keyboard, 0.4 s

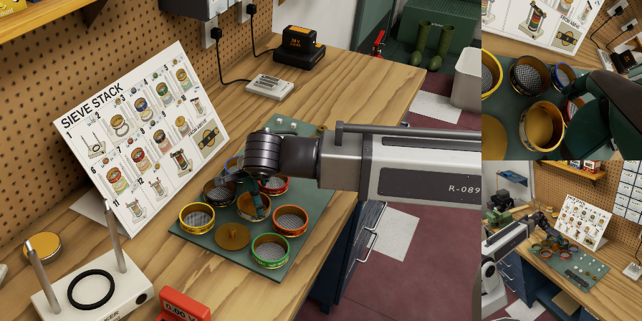R 30 721 754, 14 99 3, -22 0 98, 93, tips 15 -10 122, 24 103 119, 6 105 123, -9 32 79, -18 32 71. Base. Camera 794, 0 64 77, 100 0 0

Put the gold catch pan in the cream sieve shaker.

> d1 f27 w4 e1 x2 thumb 0 3 0 index 0 -1 0 middle 0 -2 0 ring 0 -1 -2
